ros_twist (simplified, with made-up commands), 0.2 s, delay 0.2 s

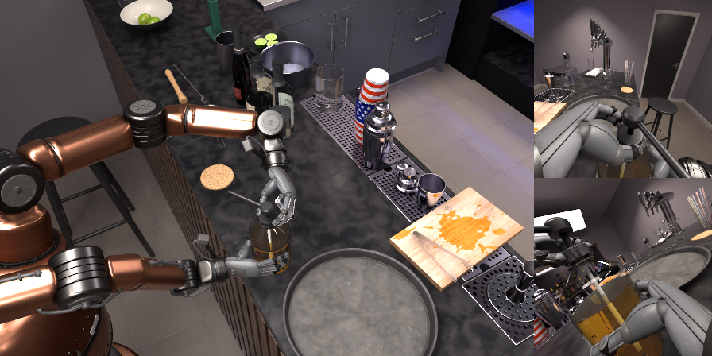R 512 348 74, 32 94 -13, 95 -32 1, 81, tips 14 -11 103, 18 95 101, 4 95 103, -11 93 101. L 520 356 184, -28 -75 -60, -94 34 1, 33, tips 13 -17 105, 19 -62 105, 5 -62 105, -9 -36 47. Camera 761 -270 1055, -24 63 -74, 95 30 -5

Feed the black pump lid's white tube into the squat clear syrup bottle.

right_twist: {linear: {x: 0.000, y: 0.000, z: 0.000}, angular: {x: 0.00, y: 0.00, z: 0.00}}
right_gripper: {position: 0.078}
right_thumb: {thumb_x: 0.000, thumb_y: 0.000, thumb_z: 0.000}
right_index: {index_x: 0.000, index_y: 0.000, index_z: 0.000}
right_middle: {middle_x: 0.000, middle_y: 0.000, middle_z: 0.000}
right_ring: {ring_x: 0.000, ring_y: 0.000, ring_z: 0.000}
left_twist: {linear: {x: 0.000, y: 0.000, z: 0.000}, angular: {x: 0.00, y: 0.00, z: 0.00}}
left_gripper: {position: 0.038}
left_thumb: {thumb_x: -0.002, thumb_y: 0.042, thumb_z: 0.004}
left_index: {index_x: 0.000, index_y: -0.032, index_z: 0.005}
left_middle: {middle_x: 0.000, middle_y: -0.028, middle_z: 0.005}
left_ring: {ring_x: 0.000, ring_y: 0.000, ring_z: 0.000}
